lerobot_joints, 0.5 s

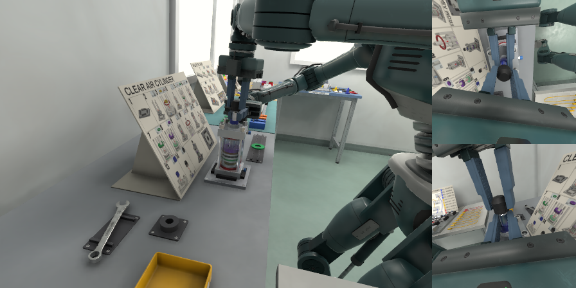R joints 45 52 -71 97 -14 41 -111, 447 -68 966, 12 99 -1, 99 -12 1, 15. L joints 90 3 -86 80 -92 94 -36, 447 -64 1001, 1 1 -100, -92 39 0, 27. Torso joints 414. Base. Camera 376 608 1143, 16 -92 -37, -98 -20 7
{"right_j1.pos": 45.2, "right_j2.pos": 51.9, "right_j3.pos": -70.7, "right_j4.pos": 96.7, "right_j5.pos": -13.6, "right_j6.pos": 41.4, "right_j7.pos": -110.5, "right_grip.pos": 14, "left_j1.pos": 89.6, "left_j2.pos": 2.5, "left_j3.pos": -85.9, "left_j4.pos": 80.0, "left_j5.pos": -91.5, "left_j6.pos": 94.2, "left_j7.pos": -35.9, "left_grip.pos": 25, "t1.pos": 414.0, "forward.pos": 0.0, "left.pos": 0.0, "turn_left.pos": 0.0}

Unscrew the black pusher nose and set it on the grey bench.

{"right_j1.pos": 45.0, "right_j2.pos": 51.8, "right_j3.pos": -70.5, "right_j4.pos": 96.6, "right_j5.pos": -13.2, "right_j6.pos": 41.5, "right_j7.pos": -110.6, "right_grip.pos": 0, "left_j1.pos": 89.3, "left_j2.pos": 2.6, "left_j3.pos": -85.5, "left_j4.pos": 80.2, "left_j5.pos": -92.0, "left_j6.pos": 94.3, "left_j7.pos": 32.1, "left_grip.pos": 0, "t1.pos": 414.1, "forward.pos": 0.0, "left.pos": 0.0, "turn_left.pos": 0.0}
